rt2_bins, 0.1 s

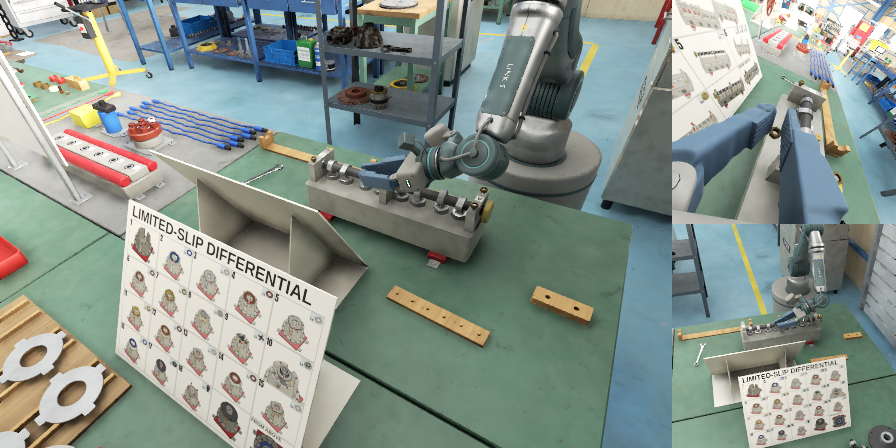R 527 -257 168, 5 -93 -37, -99 -9 9, 12. Base. Camera 1151 114 633, -61 -46 -64, -56 83 -7

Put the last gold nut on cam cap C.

0 120 111 129 128 128 128 226 128 128 128
